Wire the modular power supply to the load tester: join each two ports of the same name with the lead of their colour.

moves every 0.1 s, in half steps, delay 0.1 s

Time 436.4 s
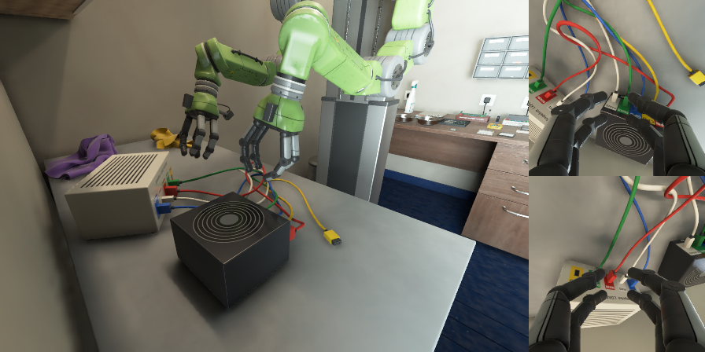C524 R454548398486587453571476434030t518477647i518523646m482523646r482477647e510501488 L501548364473596498585523453028t519522646i518479647m482478646r482522646e571506416

R510486501480464484500 L595536453504436477500e518506498
R508488501483470488500 L596536455500436480500e516508498
R506490501485480492500 L590534458498440480500e514506498
R506494501489488495500 L580530461496446482500e510504497
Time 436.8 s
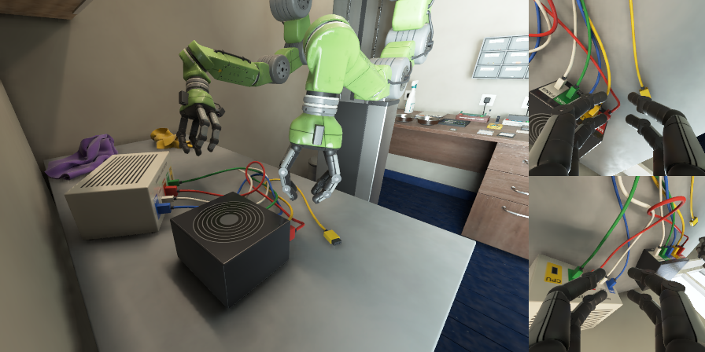C524 R457544397508580441581460457030t518477647i518523646m482523646r482477647e506501489 L521556354490599492600509497028t519522646i518479647m482478646r482522646e576507417

R504498502496494496500e496500500 L565532469495454487500e508510497
L548534479493462489500
L525532489495474492500
L508526497495484494500
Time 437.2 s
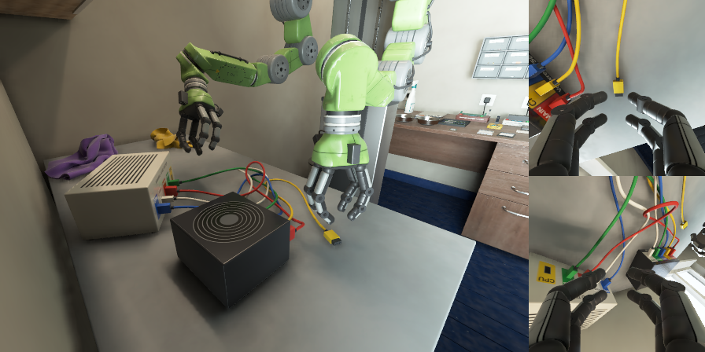C524 R457544397512578439582457461030t518477647i518523646m482523646r482477647e505501489 L533563348503599488596501528028t519522646i518479647m482478646r482522646e578509417

L502514500
hold
hold
hold
hold
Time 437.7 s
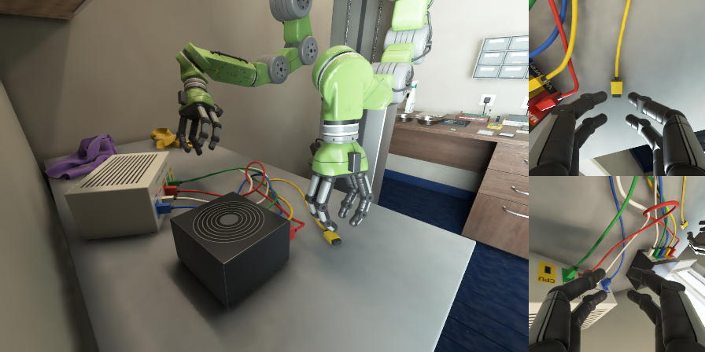C524 R457544397512578439582457461030t518477647i518523646m482523646r482477647e505501489 L534566347505599486595500532028t519522646i518479647m482478646r482522646e578510417

hold
R504498504 L500500504
hold
L500498502
hold
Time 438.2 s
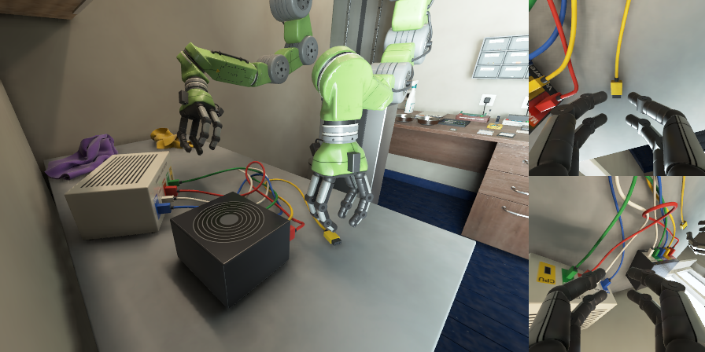C524 R458544397512578439582457461030t518477647i518523646m482523646r482477647e506501489 L534566347505599486595500532028t519522646i518479647m482478646r482522646e578510417

hold
L503516494500498502500t500501500i500498499m500498500r500502500
L505532487502496502500
L505542487i500498500m500499500
L503542494500498500500
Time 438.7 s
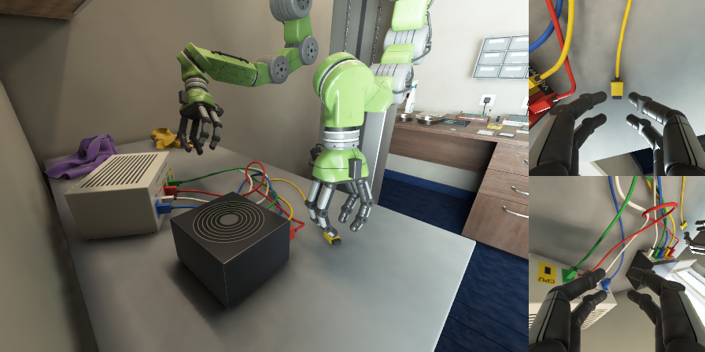C524 R458544397512578439582457461030t518477647i518523646m482523646r482477647e506501489 L534569346505599487594500533030t519523646i518477646m482477647r482523646e577510416

L504534500498498500500
L500520502
L500510502
hold
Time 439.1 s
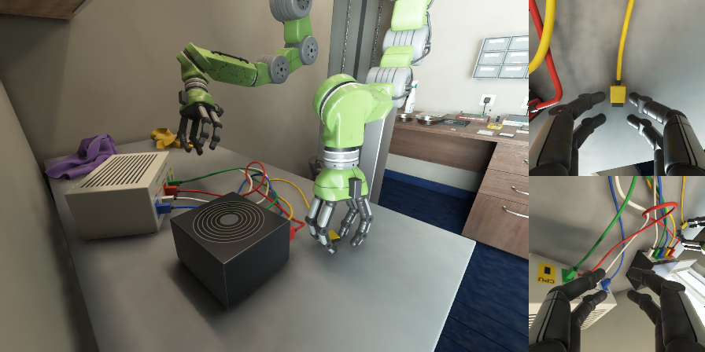C524 R458544397512578439582457461030t518477647i518523646m482523646r482477647e506501489 L534576345505599487594500535031t519523646i518477646m482477647r482523646e577512415

hold
hold
Rt500501500i500499500m500499500r500502499 Lt500496500i500504500m500505500r500496500
Rt500507498i500491498m500491498r500511497
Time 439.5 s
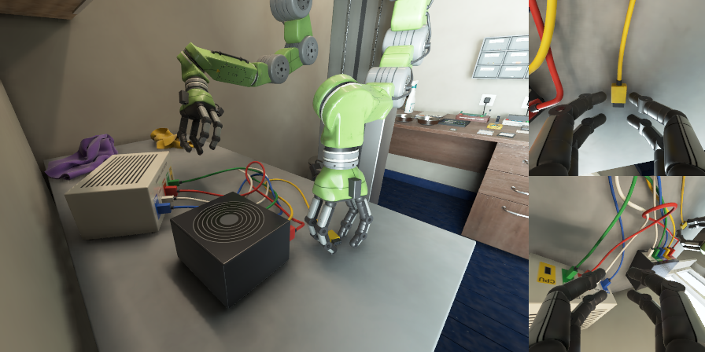C524 R458544397512578439582457461030t518477647i518523646m482523646r482477647e506501489 L534576345504599487594500535031t519524646i518477646m482477647r482523646e577512415

Rt500502500i500498500m500498500r500503500 Lm500505500r500496500
Rt500504499i500494499m500494499r500506499 Lt500496500i500504500m500505500r500496500
Rt500499501i500502501m500502501r500497501 Lm500505500r500496500
Lt500496500i500504500m500505500r500496500
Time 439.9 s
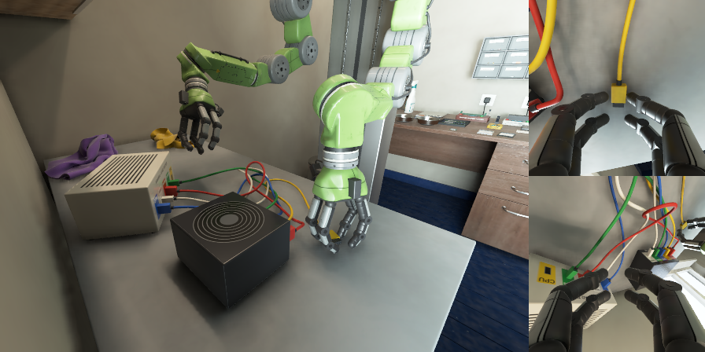C524 R458544397512578439582457461022t518481646i518519646m482518646r482483646e506501489 L534576345505599487594500535024t518520646i518481646m482482647r482519646e577512415

Ri500502501 Lt500496500m500505500r500495500
Lt500496500i500504500m500505500
Lt500501500i500499500m500505500r500495500
Lt500501500m500505500r500495500
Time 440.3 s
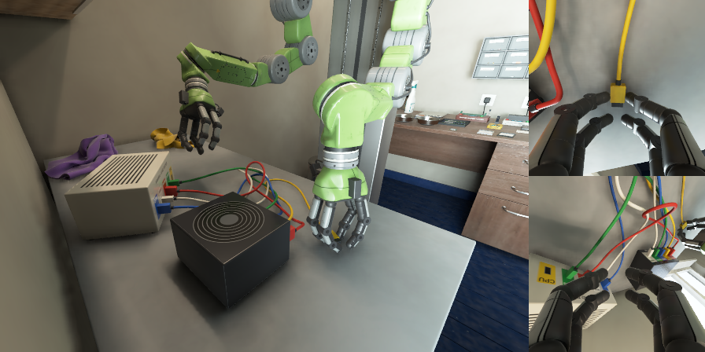C524 R458544398512578439582457461024t518480647i518520647m482520646r482481646e506501489 L534576345505599487594500535019t518518647i518483646m482488647r482514646e577512415

L502506504m500505500r500495500
Lm500505500r500495500
Lr500495500
Lt500496499i500506498m500508496r500493497
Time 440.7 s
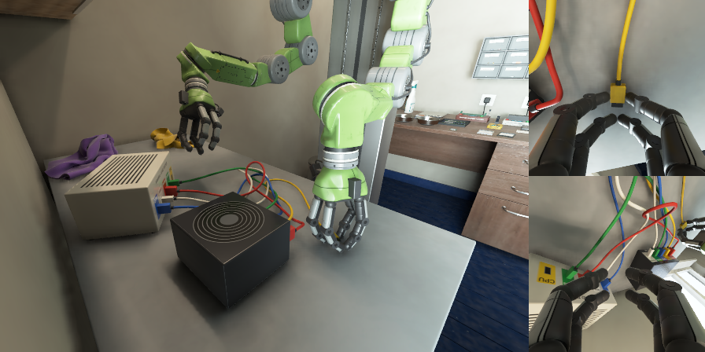C524 R458544397512578439582457461024t518480647i518520647m482520646r482481646e506501489 L534576345505599487594500535020t518518646i518483646m482494647r482508647e577512415

Lt500483493i500524489m500525484r500475485
Lt500471485i500539477m500539470r500462471
R500500504498500498500 L502496504t500468482i500541473m500542465r500459466
R501502508495500494500 L502484504
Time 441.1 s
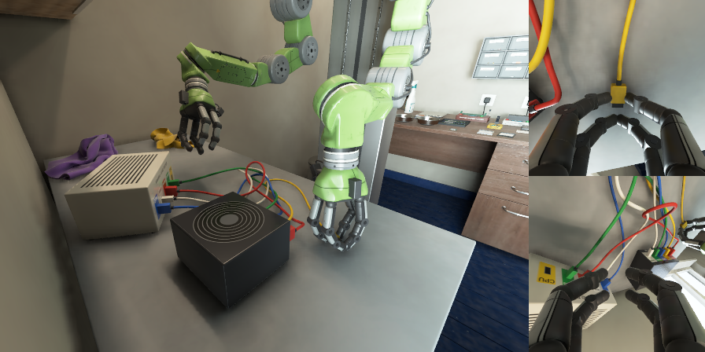C524 R458544397512578439582457461024t518480647i518520647m482520646r482481646e506501489 L534576345505599487594500535015t518517645i518486645m482496645r482506645e577512415

R503504512493502489500 L504460504500502502500t500472484i500538476m500539470r500462471
R504506518490502485500 L507434507t500478489i500531483m500532478r500469479
R506508521488502481500 L507416511500502502500t500484494i500523490m500524486r500476487
R507510523487504477500 L505404513502504502500t500482492i500526488m500527483r500474484
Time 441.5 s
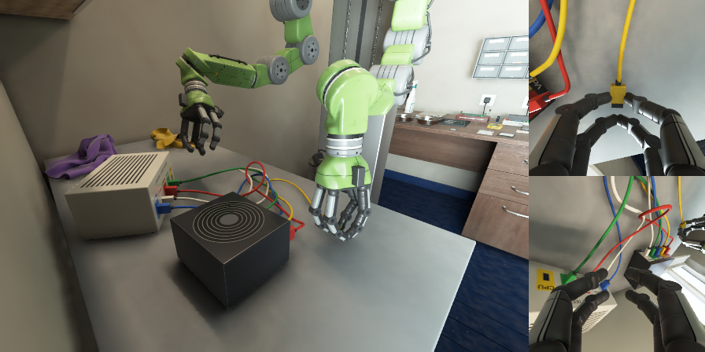C524 R458545399517574435578450463024t518480647i518520647m482520646r482480646e506502491 L535569346504599487594501534014t518516645i518486645m482496645r482506645e578510416

R507512525487504475500 L488410519504510504500t500478490i500530484m500531479r500469480
R505514528485502471500 L459430531507518507500t500475487i500534480m500535475r500465476
R505516526485502469500 L432462540507526513500t500472484i500538476m500538470r500462471
R507514523487502469500 L414488546508530515500t500469482i500541472m500541466r500459467
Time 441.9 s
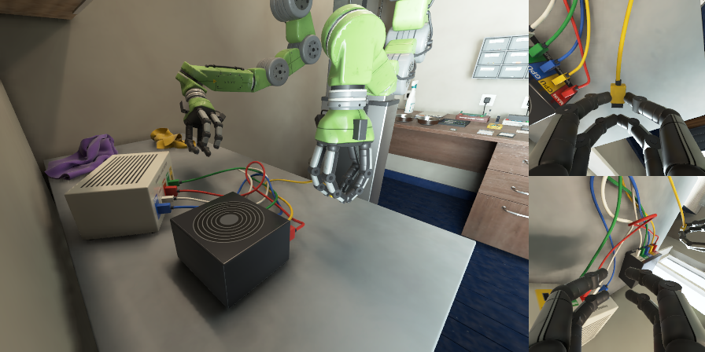C524 R460547404528563428566433467024t518480647i518520647m482520646r482480646e505504494 L532551350499599489596504527015t518516646i518486645m482496645r482506645e578504417

R509514523487502471500 L409502548508530517500
R506512521487502475500 L409506548508530517500t500470483
R509514513490500479500 L408508546506530519500
R512514499494500485500 L408508546504532520500
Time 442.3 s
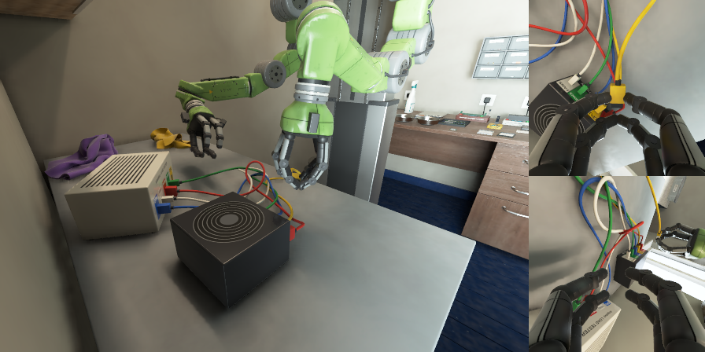C524 R461550409538549422550418473024t518480647i518520647m482520646r482480646e503505495 L512550360486599496599514506014t518515645i518485645m482497645r482506645e574504417

R515514488497500488500 L408508546502532520500
R515512486497500492500 L408508546502530522500
R511508489497500494500 L411508548500530522500
R509506491 L411508548500530522500
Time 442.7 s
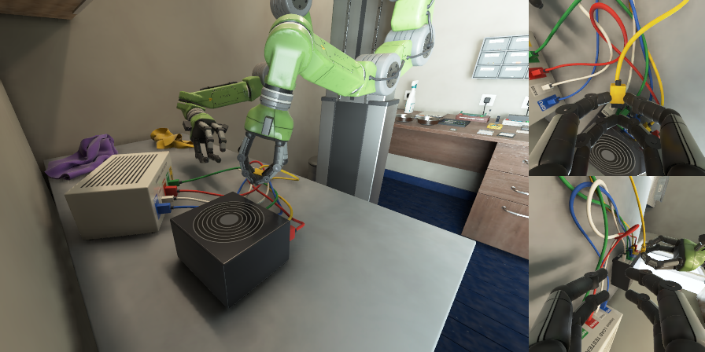C524 R464553407543542420542412476024t518480647i518520647m482520646r482480646e502507494 L492552369473596502595527484014t518515645i518485645m482497645r482506645e568505416

R507504493 L414508546498528522500
L420506541498524520500
L433506535498520518500
R502498500 L445504528498518516500
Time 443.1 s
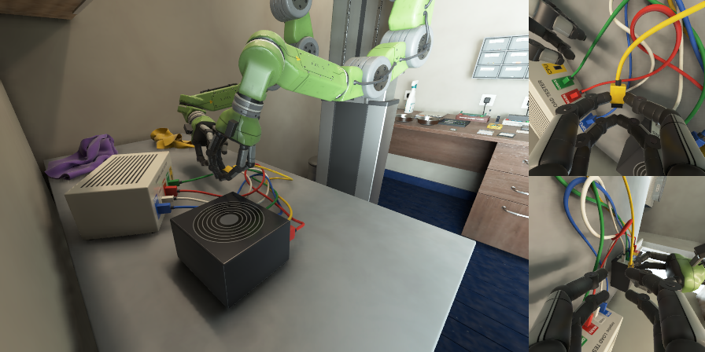C524 R465554405544541420540412476024t518480647i518520647m482520646r482480646e502507493 L473554379461592509585540465014t518515645i518485645m482497645r482506645e562506415

L460502520497514512500
L471500515499508510500
L485502510501504506500t500472485i500539475m500538470r500462471
L494500505t500475487i500535479m500535474r500465475
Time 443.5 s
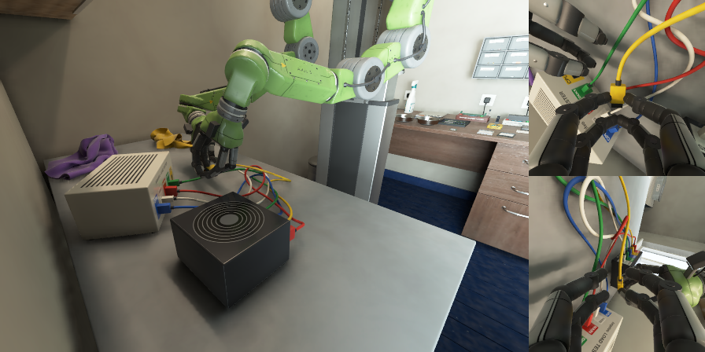C524 R465554405543541420540412476024t518480647i518520647m482520646r482480646e502507493 L463555384454588512577546456014t518515645i518485645m482497645r482506645e558507415

Lt501481491i499528486m500528482r500472483
Lt501487495i499520492m500520489r500480489
hold
Li499520491m500521488
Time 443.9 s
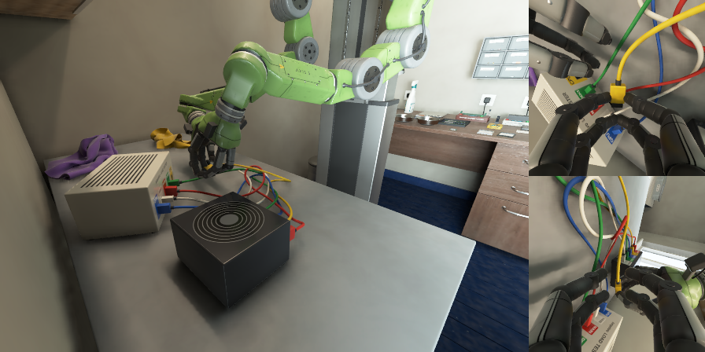C524 R465554405543541420540412476024t518480647i518520647m482520646r482480646e502507493 L462555384453587512576547456015t519516645i518485645m482496646r482506646e558507415

hold
L504498500
Lt500484493i499522489m500523486r500477487
Lt500486494i500520491m500521488r500479489
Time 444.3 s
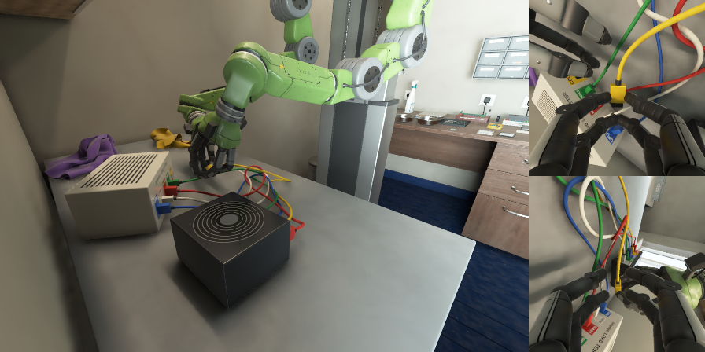C524 R465554405543541420540412476024t518480647i518520647m482520646r482480646e502507493 L462555384453587512576547456015t519516646i518485646m482496646r482506646e558507415

hold
Lt500484493i500522490m500523486r500477487
hold
Lt500486494i500520491m500521488r500479488
hold
Lt500484493i500522490m500523486r500477487
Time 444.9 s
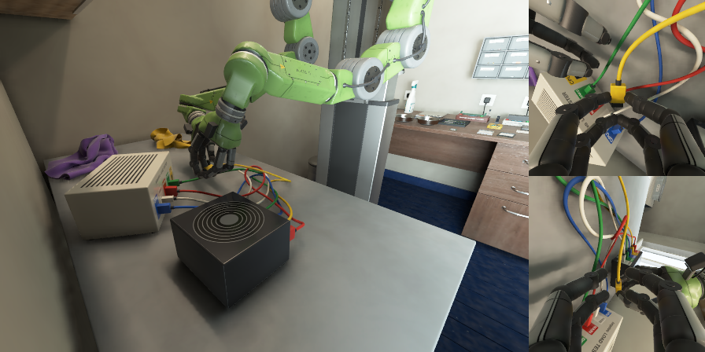C524 R465554405543541420540412476024t518480647i518520647m482520646r482480646e502507493 L462555384453587512576547456015t519516646i518485645m482496646r482506646e558507415

hold
Lt500486494i500520491m500521488r500479488
hold
Lt500484493i500522490m500523486r500477487
Lt500486494i500520491m500521488r500479488
hold
Lt500484493i500522490m500523486r500477487
Lt500486494i500519491m500521488r500479488
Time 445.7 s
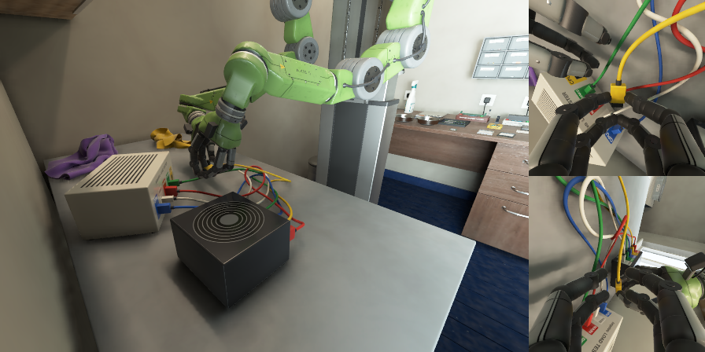C524 R465554405543541420540412476024t518480647i518520647m482520646r482480646e502507493 L462555384453587512576547456015t519516646i518485645m482496646r482506646e558507415

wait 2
Lt500484493i500522490m500523486r500477487
Lt500486494i500519492m500521488r500479489
hold
Lt500484493i500522490m500523486r500477487
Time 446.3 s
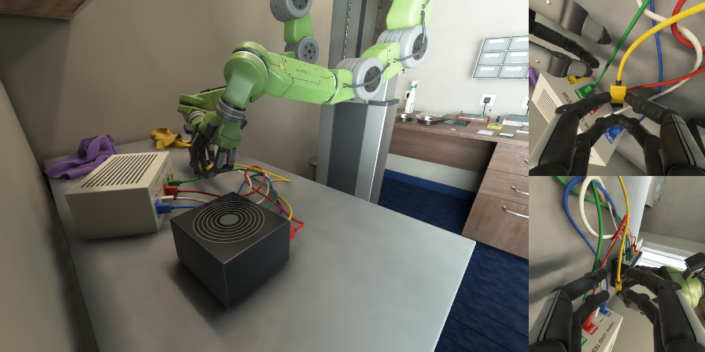C524 R465554405543541420540412476024t518480647i518520647m482520646r482480646e502507493 L462555384453587512576547456015t519516646i518485645m482496646r482506646e558507415

Lt500486494i500520491m500521488r500479488
hold
hold
hold
Lt500484493i500522490m500523486r500477487
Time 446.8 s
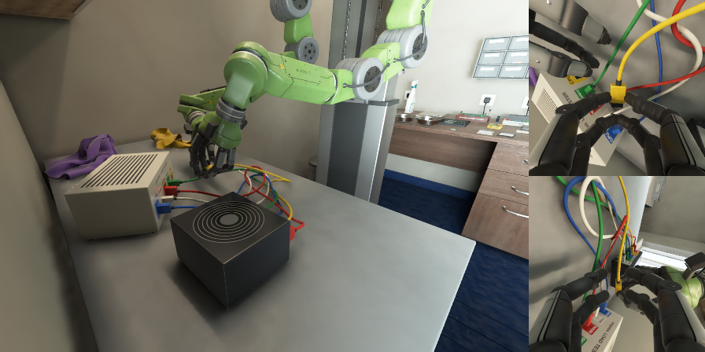C524 R465554405543541420540412476024t518480647i518520647m482520646r482480646e502507493 L462555384453587512576547456015t519516646i518485645m482496646r482506646e558507415

Lt500486494i500520491m500521488r500479488
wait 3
Lt500484493i500522490m500523486r500477487
Lt500486494i500519491m500521488r500479488
hold
hold
Lr500479489
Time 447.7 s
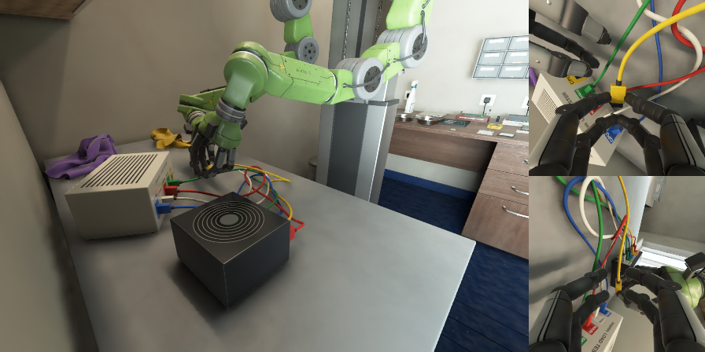C524 R465554405543541420540412476024t518480647i518520647m482520646r482480646e502507493 L462555384453587512576547456015t518516646i518485645m482496646r482506646e558507415

hold
hold
hold
hold
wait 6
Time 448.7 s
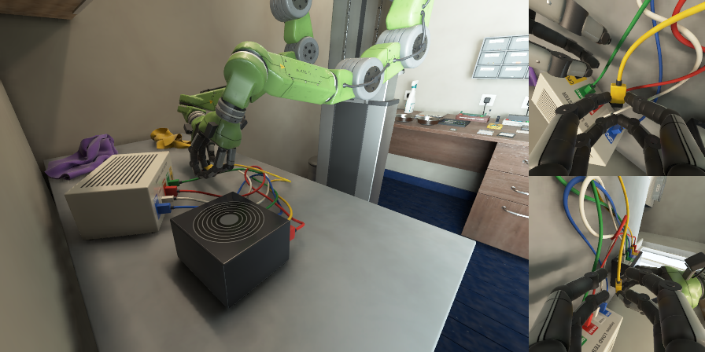C524 R465554405543541420540412476024t518480647i518520647m482520646r482480646e502507493 L462555384453587512576547456015t518516646i518485645m482496646r482506646e558507415

hold
hold
hold
hold
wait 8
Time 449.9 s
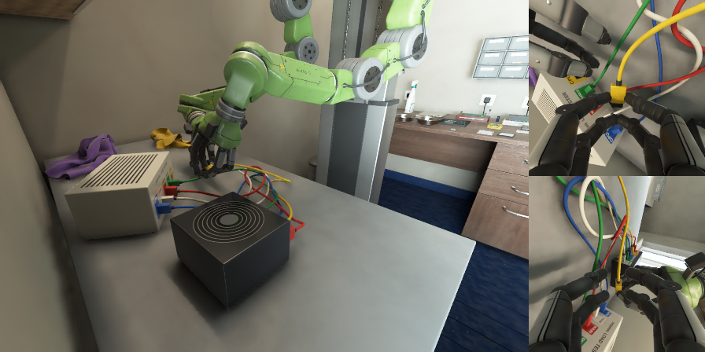C524 R465554405543541420540412476024t518480647i518520647m482520646r482480646e502507493 L462555384453587512576547456015t518516646i518485645m482496646r482506646e558507415

hold
hold
hold
hold
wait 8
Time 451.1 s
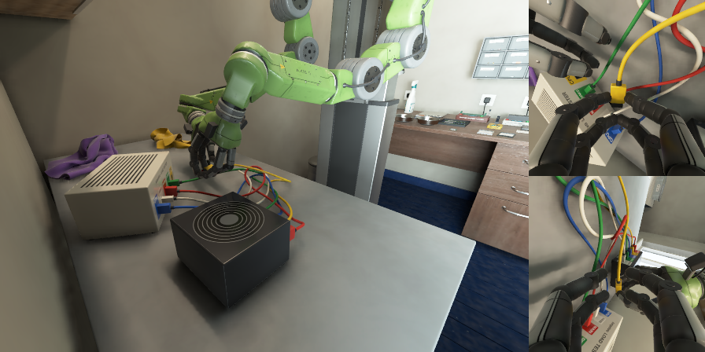C524 R465554405543541420540412476024t518480647i518520647m482520646r482480646e502507493 L462555384453587512576547456015t518516646i518485645m482496646r482506646e558507415

hold
hold
hold
hold
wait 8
